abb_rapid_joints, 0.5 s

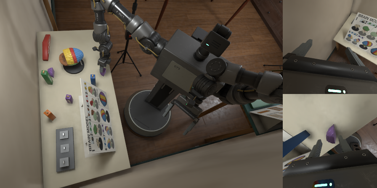R joints 10 111 -74 139 -16 -25 2, 185 -497 869, 17 3 -98, -97 -19 -18, 54. L joints 156 5 -99 135 -71 10 13, 412 60 1267, 71 0 -71, -31 -90 -32, 110. Torso joints 753. Base. Camera 713 -112 1955, -43 -4 -90, -51 84 21
T_ROB_R: MoveAbsJ [9.5,110.6,-73.8,139.2,-15.9,-25.1,2.4], vmax, fine, tool0;
T_ROB_R: g_MoveTo 54.2;
T_ROB_L: MoveAbsJ [156.2,5.3,-98.7,134.7,-70.6,10.3,13.2], vmax, fine, tool0;
T_ROB_L: g_MoveTo 110.0;
Set_torso [753.5];
Set_base [0.0,0.0,0.0];

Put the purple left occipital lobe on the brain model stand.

T_ROB_R: MoveAbsJ [8.8,104.7,-74.8,136.7,-15.2,-28.8,1.0], vmax, fine, tool0;
T_ROB_L: MoveAbsJ [156.2,5.2,-98.7,134.6,-70.6,10.3,13.2], vmax, fine, tool0;
Set_base [0.3,0.0,0.0];
